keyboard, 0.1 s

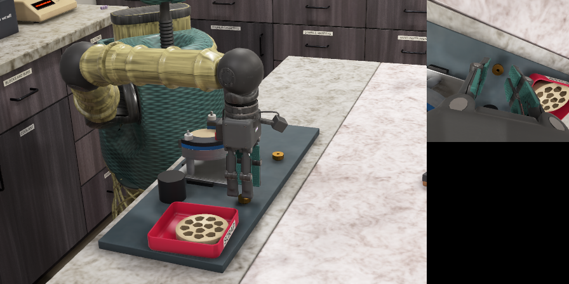R 31 618 1212, 0 100 0, -34 0 -94, 41. Camera 1700, -2 40 92, 100 5 0

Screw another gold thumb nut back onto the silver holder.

> f3
